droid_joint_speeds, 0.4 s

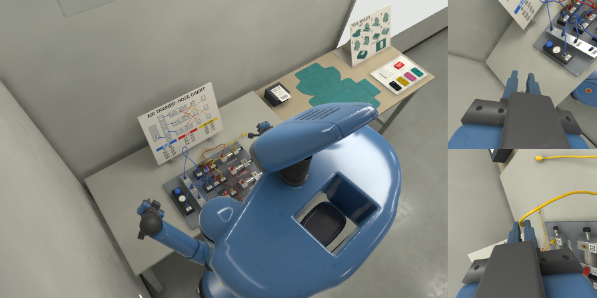R joints 26 -15 129 -3 -66 85, 444 -407 206, 64 -37 -67, -65 20 -73, 12. L joints 32 -3 142 38 -109 -83, 432 284 306, 60 -31 -74, -79 -37 -49, 22. Torso joints 756. Base. Camera -129 447 1586, 37 -38 -85, -68 -74 4

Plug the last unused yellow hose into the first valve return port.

[-0.63, -0.30, 0.31, -0.63, 0.16, -0.52, 1.00, 0.00, 0.00, 0.00, 0.00, 0.00, 0.00, 0.77, 0.000, 0.000, 0.000, 0.000]
